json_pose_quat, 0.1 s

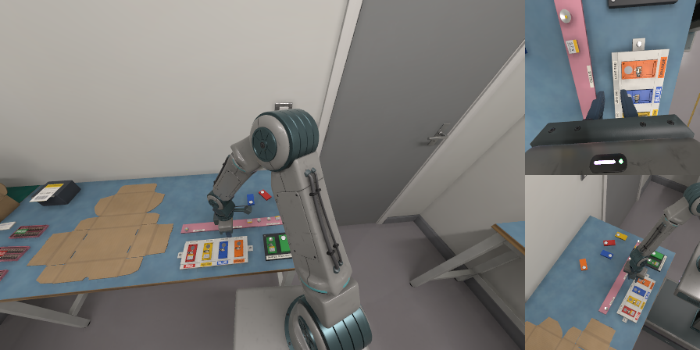R 393 266 61, 0 1 -100, -100 -7 0, 29. Base. Camera 7 146 734, 73 -4 -68, -5 -100 0
{"arm": {"position": [0.393, 0.266, 0.061], "rotation": [0.002, -0.733, 0.680, 0.002], "gripper": 0.029}, "base": [0.000, 0.000, 0.000]}

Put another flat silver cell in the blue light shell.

{"arm": {"position": [0.432, 0.221, 0.060], "rotation": [0.002, -0.738, 0.674, 0.002]}}
